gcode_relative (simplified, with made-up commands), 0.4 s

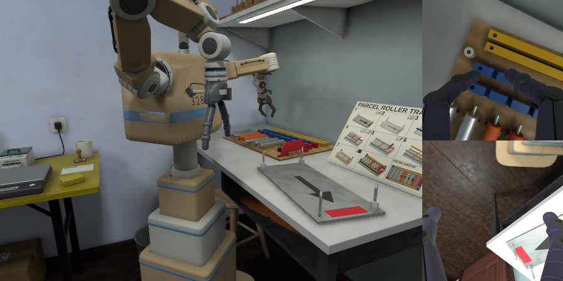R 270 -275 246, 0 0 -100, 0 100 0, 126, tips 0 -74 146, 0 74 147. L 144 811 131, 12 47 -88, 97 -24 0, 29, tips 0 23 145, 0 -23 146. Base. Camera 577 -967 428, -41 88 -24, 91 42 -3

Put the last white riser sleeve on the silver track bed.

T1 G91 G1 X-0.5 Y0.1 Z0.1
T2 G91 G1 X-0.4 Y0.1 Z0.0 A0.0 B0.0 C0.0 S29.2
M100 (base) -18.3 29.8 1.0
